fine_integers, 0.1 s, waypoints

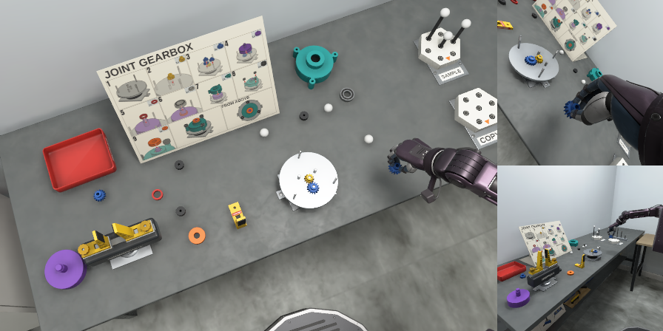R 512 -268 172, 1 0 -100, 92 39 0, 8, tips 13 30 104, 20 52 105, 5 49 105, -8 34 49, -18 34 44. Base. Camera 281 173 1207, 31 -9 -95, -29 -96 0
51194,-26779,17211,17253,26187,26,799,1282,3002,10433,1957,5202,10511,464,4919,10516,-785,3401,4873,-1783,3367,4395,0,0,0

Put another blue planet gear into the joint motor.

53590,-19755,20252,20348,23934,-11,0,1354,4183,10014,1885,4564,10314,464,4413,10312,-787,3448,4792,-1782,3461,4270,0,-1,-1
